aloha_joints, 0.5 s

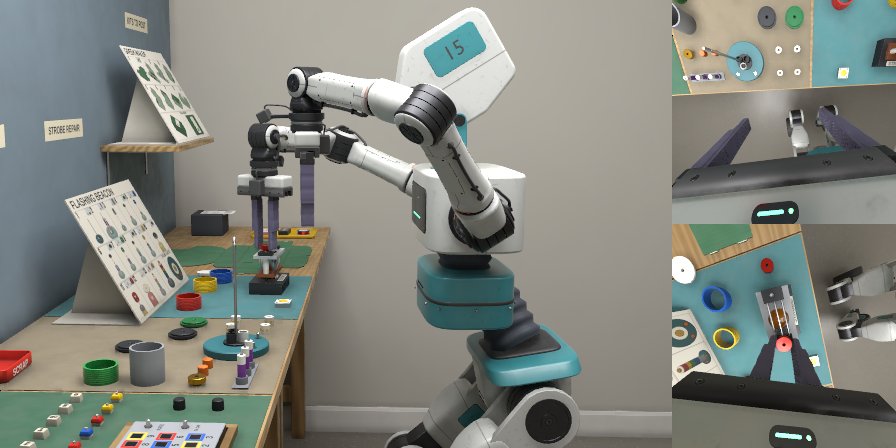R joints 115 30 -100 85 -68 95 -6, 493 -149 123, 0 0 -100, -86 51 0, 28. L joints 147 37 -117 95 -46 98 -129, 396 193 242, 0 0 -100, 0 -100 0, 128. Torso joints 208. Base. Camera 414 1798 476, -5 -99 -15, -100 5 0
[2.571, 0.637, -2.042, 1.655, -0.798, 1.714, -2.259, 1.00, 2.015, 0.522, -1.743, 1.477, -1.192, 1.665, -0.096, 0.22, 0.208, 0.000, 0.000, 0.000]

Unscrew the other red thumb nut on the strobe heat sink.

[2.570, 0.637, -2.042, 1.653, -0.798, 1.714, -2.260, 1.00, 1.935, 0.528, -1.631, 1.477, -1.268, 1.727, -1.250, 0.01, 0.208, 0.000, 0.000, 0.000]
